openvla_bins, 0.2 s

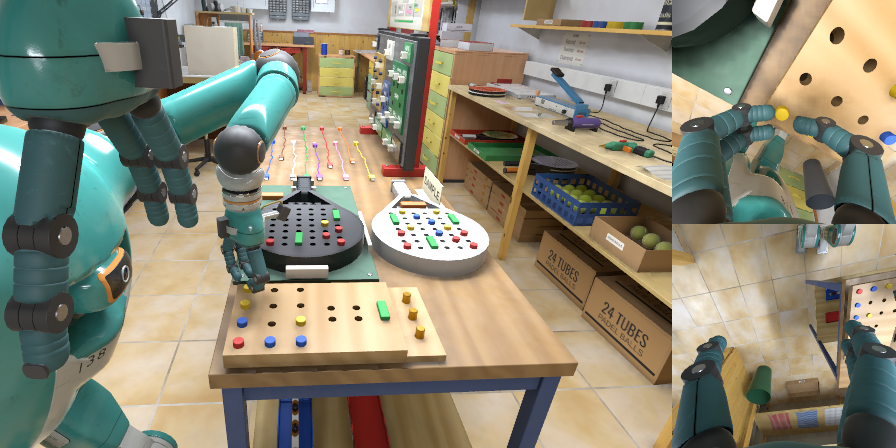R -128 20 256, -4 90 44, 4 -44 90, 126, tips 0 -75 146, 12 74 147, -12 74 147. L -151 101 720, -4 89 45, 57 39 -72, 17, tips 0 18 129, 12 -17 131, -12 -17 131. Base. Camera 445, 4 -90 -44

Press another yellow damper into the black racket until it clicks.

128 128 128 128 128 128 255 128 128 128 128 128 128 128 128 128 128 128 128 128 128 128 35 128 128 128 128 128 128 128 128 128 128 128 128
